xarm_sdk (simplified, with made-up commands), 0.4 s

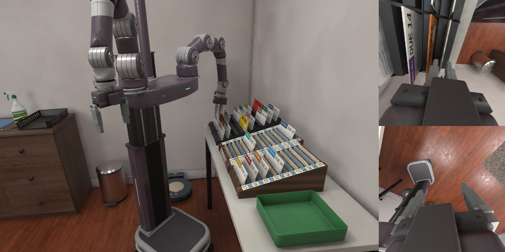R 214 -404 394, 0 0 -100, 0 -100 0, 94. L 14 550 125, -12 -13 -98, -71 -68 18, 20. Base. Camera 910 -799 671, -61 70 -37, 77 64 -5
right.set_servo_cartesian([213.8, -404.2, 394.5, 179.8, -0.2, 0.0])
right.set_gripper_position(850)
left.set_servo_cartesian([13.6, 550.2, 125.2, 169.6, -0.5, -46.2])
left.set_gripper_position(180)
base.move(0.0, 0.0, 0.0)

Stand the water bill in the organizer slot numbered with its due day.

right.set_servo_cartesian([213.6, -403.8, 394.6, 179.8, -0.2, 0.0])
left.set_servo_cartesian([10.4, 547.0, 103.2, 169.6, -0.4, -46.1])
base.move(0.1, 0.1, 0.0)
